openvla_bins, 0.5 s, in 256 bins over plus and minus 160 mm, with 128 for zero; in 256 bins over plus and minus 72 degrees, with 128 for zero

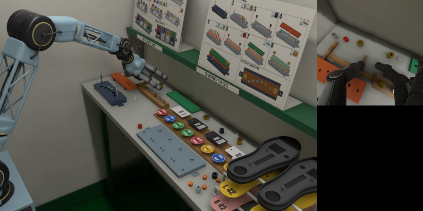R -79 -140 1681, 35 45 82, 82 26 -50, 28, tips 0 -27 176, 30 125 157, 0 24 178, -30 123 159. Base. Camera 783, -1 -86 -51

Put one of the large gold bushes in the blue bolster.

171 131 127 133 165 144 47 128 128 128 128 128 128 128 128 128 128 128 128 128 128 128
